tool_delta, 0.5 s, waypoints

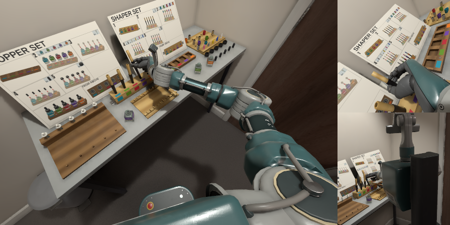R -165 415 563, -92 27 29, 35 18 92, 12, tips 16 28 124, 25 55 127, 6 55 125, -10 42 59, -21 41 54. Base. Camera 533, 0 83 55, 100 0 0

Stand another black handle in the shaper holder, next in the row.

R499497494500505498488t500508498i498495498m500498499r500500500l501500500 B500500500
